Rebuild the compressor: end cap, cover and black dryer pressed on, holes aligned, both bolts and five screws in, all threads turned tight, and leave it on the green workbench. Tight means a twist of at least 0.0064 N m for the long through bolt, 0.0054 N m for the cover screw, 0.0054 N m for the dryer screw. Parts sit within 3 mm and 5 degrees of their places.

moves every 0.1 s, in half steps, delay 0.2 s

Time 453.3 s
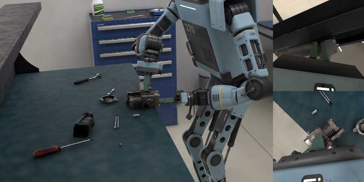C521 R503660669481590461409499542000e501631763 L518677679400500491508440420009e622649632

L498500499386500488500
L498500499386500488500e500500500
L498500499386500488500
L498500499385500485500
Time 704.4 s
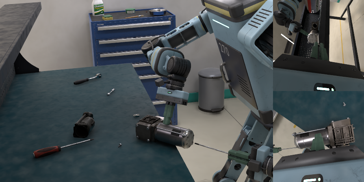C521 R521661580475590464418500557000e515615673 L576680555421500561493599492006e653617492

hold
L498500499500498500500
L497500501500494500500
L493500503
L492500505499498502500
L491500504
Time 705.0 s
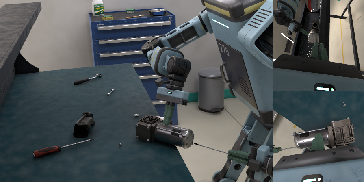C521 R521661580475590464418500557000e515615673 L576679555419500559494599492006e654617493

L491500504
L491500504
L498500499
hold
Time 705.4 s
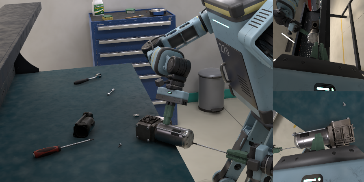C521 R521661580475590464418500557000e515615673 L575680556419499559493599491006e654618493

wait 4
L501500498
L502500497
L500500496501500498500
hold
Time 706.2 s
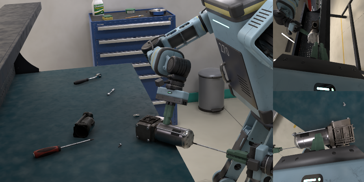C521 R521661580475590464418500557000e515615673 L575679556419499559493599491006e654618493

hold
L498500499
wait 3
L497500501
L493500503
L491502504
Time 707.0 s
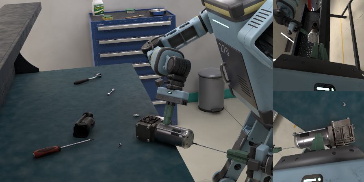C521 R521661580475590464418500557000e515615673 L575679555419500559494599491006e654618493

L491502504
L491500504
L491500504
L493500503
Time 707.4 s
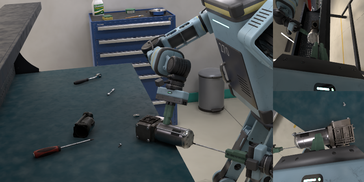C521 R521661580475590464418500557000e515615673 L574679556419500559493599491006e653619493

L496500502
hold
hold
hold
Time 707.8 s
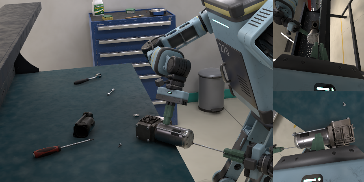C521 R521661580475590464418500557000e515615673 L572679557419500559494599491006e653619494

L484500507
L471500518
L466500522
L469502521
L467502520
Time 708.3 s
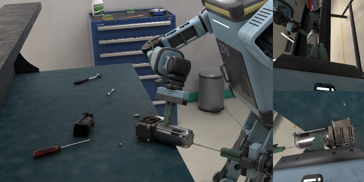C521 R521661580475590464418500557000e515615673 L569679560419500559493599491006e652623495

L467500520
L467500520
L467500520501498498500
L467500520
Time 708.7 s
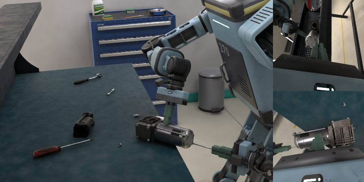C521 R521661580475590464418500557000e515615673 L562679564419500559493599491006e650626497

L469500521
L467500520
L470500519
L482500510
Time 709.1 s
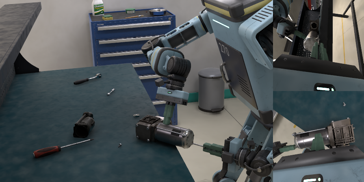C521 R521661580475590464418500557000e515615673 L556679569419500558494599491006e648632500

hold
L498500499
hold
hold
L497502501
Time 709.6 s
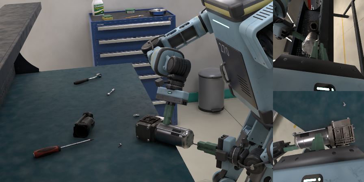C521 R521661580475590464418500557000e515615673 L551679572419500558494599491006e646634502

L493502503
L490500506499502502500
L490500506
L491502504
L493502503
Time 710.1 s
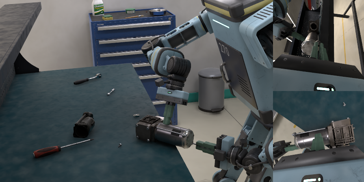C521 R521661580475590464418500557000e515615673 L550679573419500559493599491006e645636503

L493500503
L493502503
L491502504
L498502499
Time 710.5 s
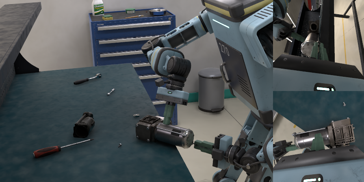C521 R521661580475590464418500557000e515615673 L549679574419499559493599491006e644636503

hold
hold
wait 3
L498502499485500510500
L497502501459500526500
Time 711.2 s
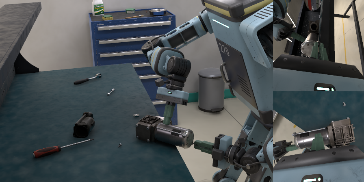C521 R521661580475590464418500557000e515615673 L549679574419499559493599491006e644636503

L495502501442498538500
L495502501438498542500
L496502502435500543500
L496502502438500542500
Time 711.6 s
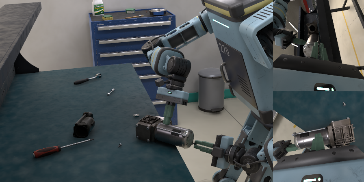C521 R521661580475590464418500557000e515615673 L549679574419500559471588461006e648638507

L496502502460500528500
hold
L496502502497500501500
hold
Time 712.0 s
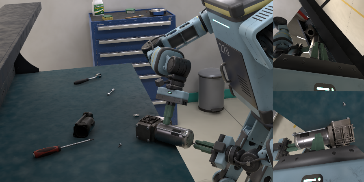C521 R521661580475590464418500557000e515615673 L549679574419500559452559435006e650638510

L498500499
L501502498
L501502498496500502500
L501502498468500523500
L503502499437500544500
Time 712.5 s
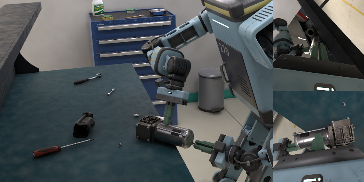C521 R521661580475590464418500557000e515615673 L549679574419500559452558434006e650638510

L503502499449500535500
L503502499480500514500
hold
hold
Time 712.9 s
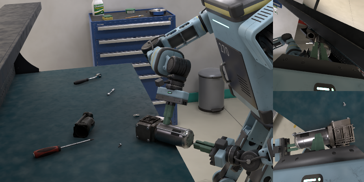C521 R521661580475590464418500557000e515615673 L549679574419500559443521421006e653639514

L504506500531500479510
L505510503562498458507
L502504501574500451500
L499500502574500451500
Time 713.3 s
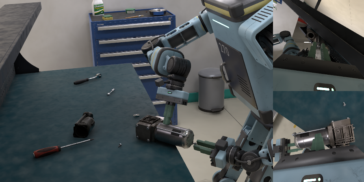C521 R521661580475590464418500557000e515615673 L549680574419500558446539425015e652639514

L499498502573500453500
L500498500569502455500
L498498499542502472500
L498500499509500493486
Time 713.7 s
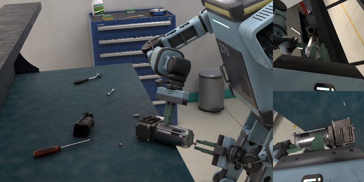C521 R521661580475590464418500557000e515615673 L550680575419499558476591467013e647637507

L498502499465500523500
L498504499426500549500
L498506496410498561500
R500522500 L498504496414498558500
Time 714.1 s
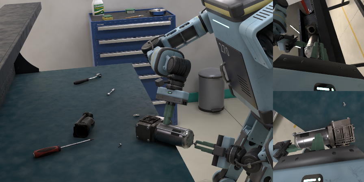C521 R521661580475590464418500557000e515615673 L550680575419499558463577449006e649638509

L499504497443498536500
L500502500485500510510
L500500500536500475507
L500498500575500449500
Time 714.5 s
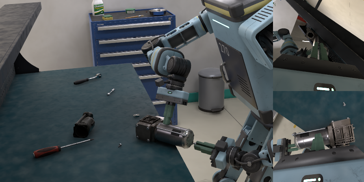C521 R521661580475590464418500557000e515615673 L549680574418499558446537424008e652639513

L499498502590502439500
L499498502588502443500
L500498500555500463500
L499500497513500489486
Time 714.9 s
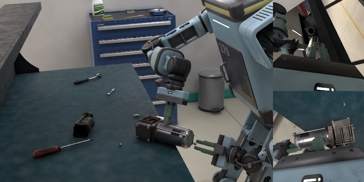C521 R521661580475590464418500557000e515615673 L550680575419499558474590465013e647638507

L498502499465500523500
L498504496426500549500
L498506496410498561500e528512540
L498504496413498560500
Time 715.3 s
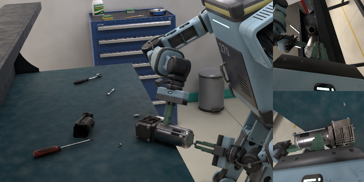C521 R521661580475590464418500557000e515615673 L550680575419499558468584456006e647637507

L498502496443500536500
L498502499485500510510
R500520500 L500500500535500477507
L502498501575500449500
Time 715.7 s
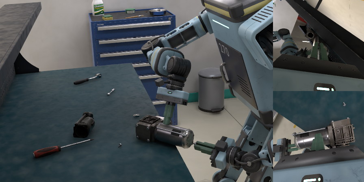C521 R521661580475590464418500557000e515616673 L549680574419499558446538425013e652639513

L499496502591502438500
L499498502588502443500
L500498500555500463500
L498500499513500489486
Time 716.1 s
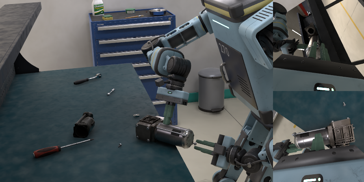C521 R521661580475590464418500557000e515616673 L550680575419499558474590465013e647638506

L498502499465500523500
L497506498426500549500
L498506496410498561500
L498504496413498560500e525510543
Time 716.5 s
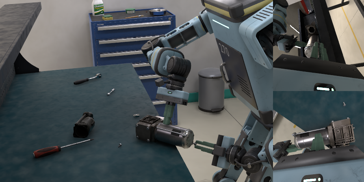C521 R521661580475590464418500557000e515616673 L550680575419500558463578449006e649638508

L498504496443500536500
L498502499485500510510
L500500500535500477507
R500522500 L499498502575500449500
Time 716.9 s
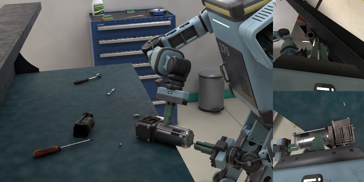C521 R521661580475590464418500557000e515615673 L549680574419499558446538425016e652639514

L499498502591500438500
L500498500586502442500
L500498500555502463500
L498500499515500490486
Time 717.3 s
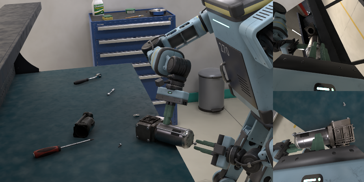C521 R521661580475590464418500557000e515615673 L550680575419500558475590465013e647637507

L498502499467500524500
L498506496425498551500
L498506496409498560500
L498504496412498557500
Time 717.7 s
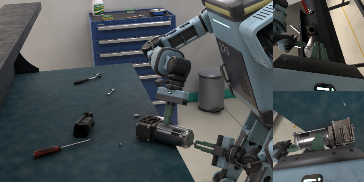C521 R521661580475590464418500557000e515615673 L549680575419499558462577449006e649638509

L499504497446498535500
hold
L500502500497500501500
hold
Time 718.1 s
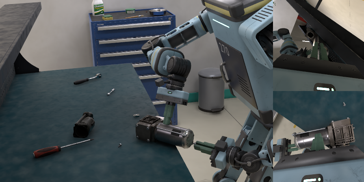C521 R521661580475590464418500557000e515615673 L549680574418499558446537424006e652639513

L500502500508500495510
L502500501540502472507
L501500503575502449500
L499496502590502439500
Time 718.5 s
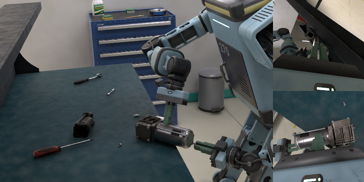C521 R521661580475590464418500557000e515615673 L549680574419499558449550430013e651639512

L500496500586502442500
L498498499554500465500
L498500499512500491486
L498502499465500523500
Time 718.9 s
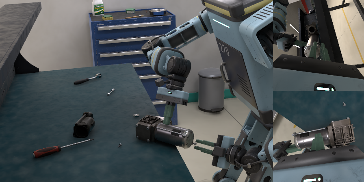C521 R521661580475590464418500557000e515615673 L550679575419500558478593470013e647637506

L498504496426500549500
L498504496410498561500e529512541
L498504496414498558500
L498502496445500537500
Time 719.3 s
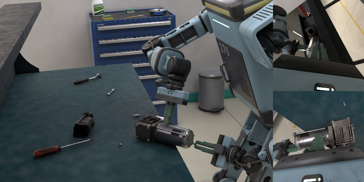C521 R521661580475590464418500557000e515615673 L549680574419500558454562436006e650639511

L498502499485500510510
L500500500535500477507
L501498503575500449500
L499496502590502439500
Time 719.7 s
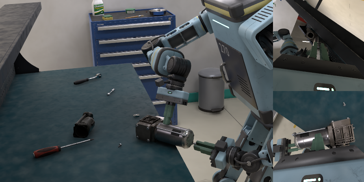C521 R521661580475590464418500557000e515616673 L549680574419500558449549429013e651639512

L500498500586502442500
L500500500555500463500
L498500499515500490486
L498500499467500524500
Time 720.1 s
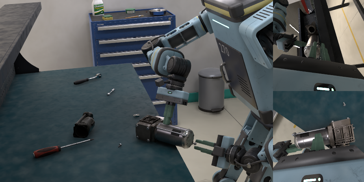C521 R521661580475590464418500557000e515616673 L550680575419500558479594471013e647637506

L498504496426500549500
L498504496410498561500
L498504496413498560500
L498502496445498537500
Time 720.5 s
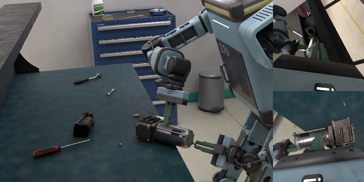C521 R521661580475590464418500557000e515616673 L549680575419500558454562437006e650639510

L498500499485500510510
L500500500535500477507
L500498500575500449500
L499498502591502438500
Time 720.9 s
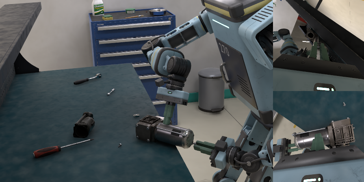C521 R521661580475590464418500557000e515616673 L549680574419500558447542426016e651639513

L499498502586502442500
L500498500555500463500
L501500498515500490486
L498502499465500523500
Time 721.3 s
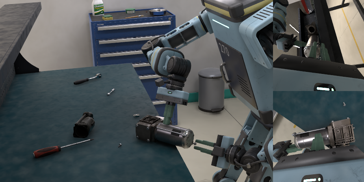C521 R521661580475590464418500557000e515616673 L550679575419500558479594472013e646637505

L498504496425498551500e525510536
L498504496409498562500
L498504496414500558500
L498502496445500537500
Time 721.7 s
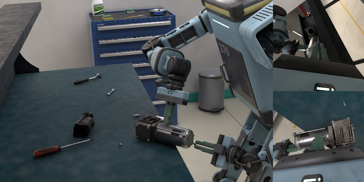C521 R521661580475590464418500557000e515615673 L549680574419500558454562436006e650639511

L498502499485500510510
L500500500535500477507
L501498503575500449500
L499496502591500438500
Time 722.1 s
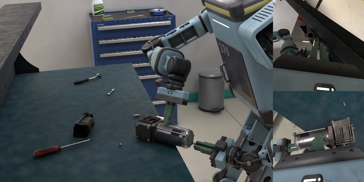C521 R521661580475590464418500557000e515615673 L549680574419500558449549429013e651639512

L500498500586500442500
L500500500555500463500
L498500499515500490486
L498502499467500524500
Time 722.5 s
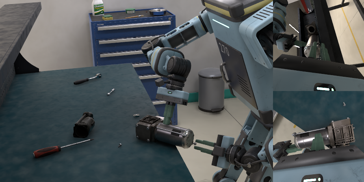C521 R521661580475590464418500557000e515615673 L550680575418500558478592469013e647637507

L498504496426500549500
L498504496409500560500
L498504496414500558500
L498502496448500536500
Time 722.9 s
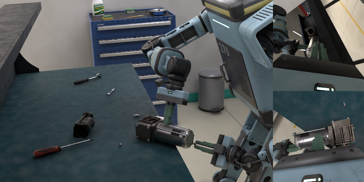C521 R521661580475590464418500557000e515615673 L549680574419500558454562436006e650638510

L498502499481500512500
hold
hold
hold
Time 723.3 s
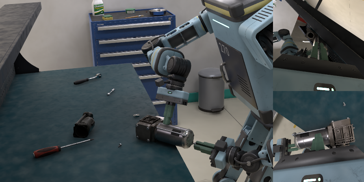C521 R521661580475590464418500557000e515615673 L549680574419500558446537425006e651639513

hold
L500500500539500474510
L501498503577500448507
L501498503591500440500
L500498500585500444500
L498498499554502465500e489496484
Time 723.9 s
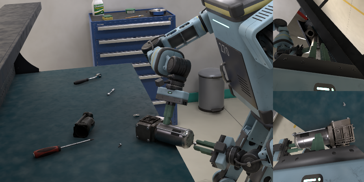C521 R521661580475590464418500557000e515615673 L549680575418499558460574445013e648638508

L498500499515502490486
L498502499465500523500
L499506497424498550500
L498506496410498561500
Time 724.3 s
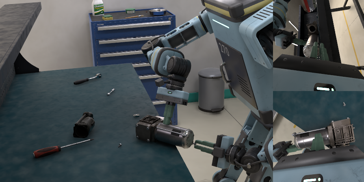C521 R521661580475590464418500557000e515616673 L549679575419499558476592469007e648638508

L498504496414498558500
L499504497443498536500
L500502500485500510510
L502500501536500475507
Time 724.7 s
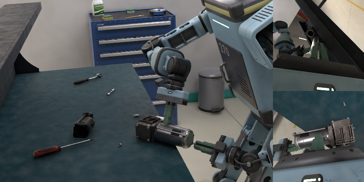C521 R521661580475590464418500557000e515616673 L549680574419499558448546428007e651640513

L500498500575500449500
L499498502591502440500
L497496501588502443500
L498498499555502463500
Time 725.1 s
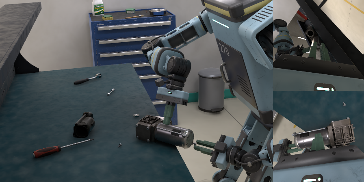C521 R521661580475590464418500557000e515616673 L549680575418499558456565438013e650639511

L500500500515500490486
L498502499466500522500
L499504497426500549500
L498504496410498561500
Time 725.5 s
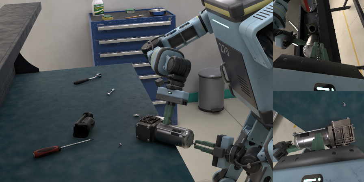C521 R521661580475590464418500557000e515616673 L549679575418499558476592468007e648638507

L498504496412498557500
L499504497443498536500
L501502498485500510510
L502500501535500477507
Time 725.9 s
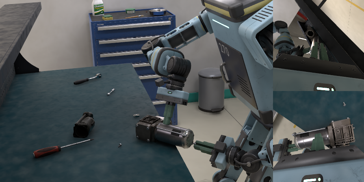C521 R521661580475590464418500557000e515616673 L549680574419499558448546428007e651639513

L499498502576500450500
L499498502592502439500
L498498499586502442500
L498498499555500463500
